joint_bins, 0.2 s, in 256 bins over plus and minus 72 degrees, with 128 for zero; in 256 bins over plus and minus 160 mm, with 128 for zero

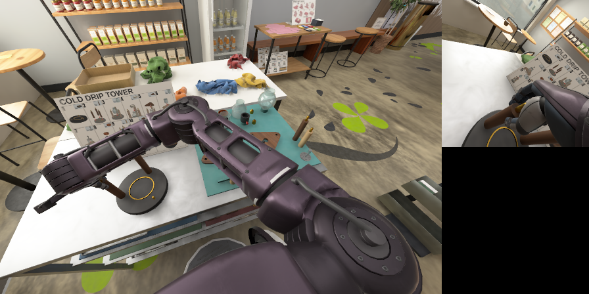R joints 87 -7 -99 88 50 -76 86, 470 203 956, 0 0 -100, 96 29 0, 18, tips 12 23 104, 20 54 105, 6 55 105, -8 33 49, -18 34 44. Torso joints 681. Base. Head -28 52. Camera 119 -36 1395, 55 -29 -78, -46 -89 0

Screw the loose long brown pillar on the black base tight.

128 128 128 128 128 128 128 12 127 122 130 129 131 129 128 131 129 128 129 127 128 129 127 128 128 128 128 128 128
